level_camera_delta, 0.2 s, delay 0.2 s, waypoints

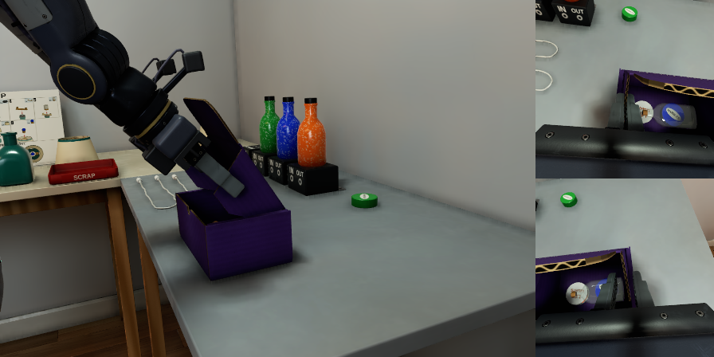R -58 136 567, 64 72 27, 37 1 -93, 22. L -125 135 725, 63 72 28, 42 -1 -91, 2. Base. Camera 266, -1 22 97, 100 4 0

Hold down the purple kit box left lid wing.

R490480490500500500506 L500500500500500500498 B500500500
